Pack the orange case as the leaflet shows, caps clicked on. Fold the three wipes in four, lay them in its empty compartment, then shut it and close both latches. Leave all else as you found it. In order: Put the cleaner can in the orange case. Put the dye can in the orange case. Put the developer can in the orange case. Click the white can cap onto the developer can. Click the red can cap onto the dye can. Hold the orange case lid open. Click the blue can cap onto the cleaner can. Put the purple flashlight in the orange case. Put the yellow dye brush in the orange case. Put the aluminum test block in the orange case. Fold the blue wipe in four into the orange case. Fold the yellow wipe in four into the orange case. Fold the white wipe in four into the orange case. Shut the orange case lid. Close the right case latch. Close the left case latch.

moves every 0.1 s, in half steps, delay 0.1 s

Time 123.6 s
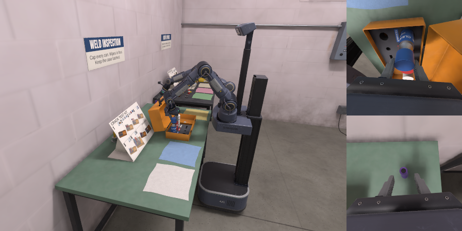C524 R458673746446584510517500599050e554588712 L501667600519591538408503539043e549561577

L500510500500480500500
L502514501500490500500
L502516501
L502516501
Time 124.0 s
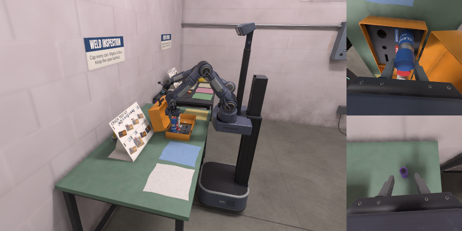C524 R458673746446584510517500599050e554588712 L501669600513591540403503525044e549561576

L502512501
L502508501
L503506499
L503504499
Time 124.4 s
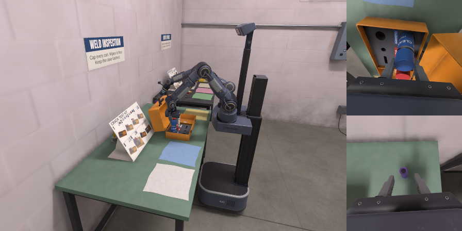C524 R458673746446584510517500599050e554588712 L501673600513591540403503525044e547562576

L502504501
L502504501
hold
L504504499
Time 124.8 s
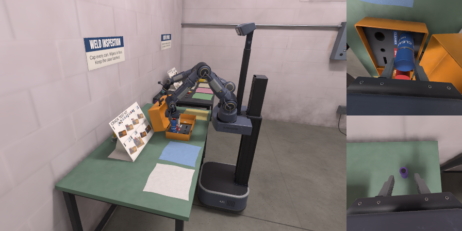C524 R458673746446584510517500599050e554588712 L501673601513591541403502525044e547563576

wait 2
L504506499500500500496
L504508499
L504510499
L504512501
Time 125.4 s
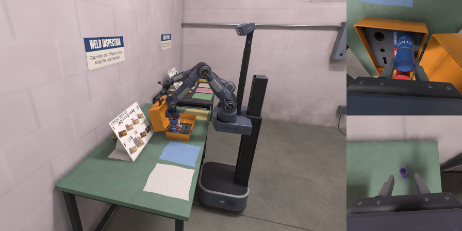C524 R458673746446584510517500599050e554588712 L501673601512591541403502525044e547563576

L504510501
L506512502
L506514502
hold
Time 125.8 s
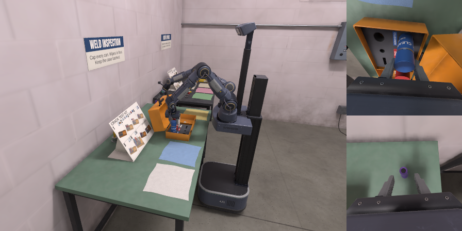C524 R458673746446584510517500599050e554588712 L501674601512591541403502525044e547563576

L506516502
L506516502
hold
hold
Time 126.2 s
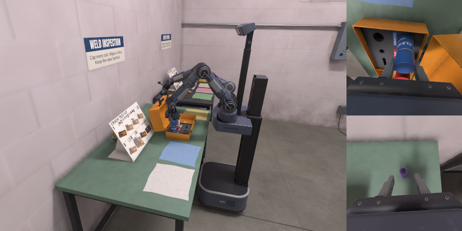C524 R458673746446584510517500599050e554589712 L501675601512591541403502525044e546563576

L504512499499500497504
hold
L506514502
hold
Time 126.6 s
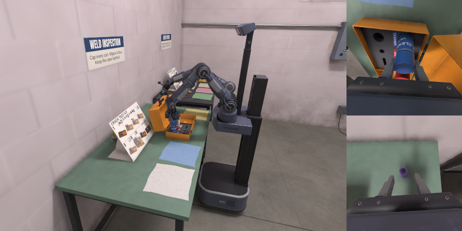C524 R458673746446584510517500599050e554588712 L501675601513591540403502525044e546564576

L506516502
L506518500
hold
L508520503
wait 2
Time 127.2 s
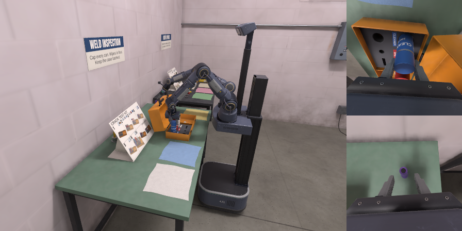C524 R458673746446584510517500599050e554589712 L501675601512591540403502525044e546564576

L508522503
hold
L508524503
L508522503
